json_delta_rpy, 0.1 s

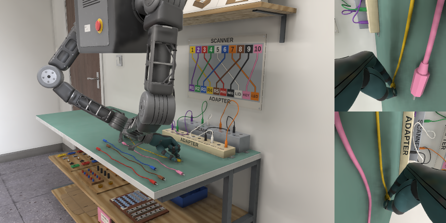R 208 -112 12, 17 -80 -57, 98 20 0, 1, tips 15 36 124, 15 59 127, 7 44 74, -10 40 66. L 214 304 12, 11 81 -57, -99 14 1, 0, tips 15 -37 125, 15 -61 127, 6 -43 74, -10 -40 66. Base. Camera -510 -971 444, 60 77 -20, 79 -61 0

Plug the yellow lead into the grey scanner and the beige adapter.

{"right": {"position": {"x": 0.1, "y": 0.9, "z": 2.4}, "rotation": {"roll": 0.5, "pitch": 0.1, "yaw": 0.0}, "grip": 0.00, "thumb": {"thumb_x": 0.2, "thumb_y": 2.1, "thumb_z": -1.1}, "index": {"index_x": 0.6, "index_y": -2.0, "index_z": -1.0}}, "left": {"position": {"x": 0.1, "y": -1.2, "z": 2.2}, "rotation": {"roll": -0.5, "pitch": -0.1, "yaw": 0.2}, "thumb": {"thumb_x": 0.8, "thumb_y": -5.3, "thumb_z": -2.5}, "index": {"index_x": 0.5, "index_y": 4.0, "index_z": -1.8}, "middle": {"middle_x": -0.2, "middle_y": 0.1, "middle_z": -2.2}, "ring": {"ring_x": 0.0, "ring_y": 0.0, "ring_z": -1.6}}}
